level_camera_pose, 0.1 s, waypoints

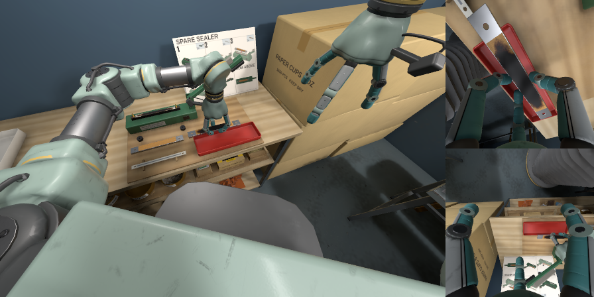R 239 215 283, 0 100 0, -98 0 21, 142, tips 0 -82 147, 71 41 147, -71 41 147. L -32 458 409, -3 100 -2, -33 1 94, 31, tips 0 26 147, 18 -13 145, -18 -13 145. Base. Camera 544, 0 83 56, 100 0 0
R560554321500600500402500521142t500500500i500500500m500500500 L492615352497600498467501594031t500500500i500500500m500500500 B500500500

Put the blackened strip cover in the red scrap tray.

L505617352497600499467501594017t500492497i496505498m503504498
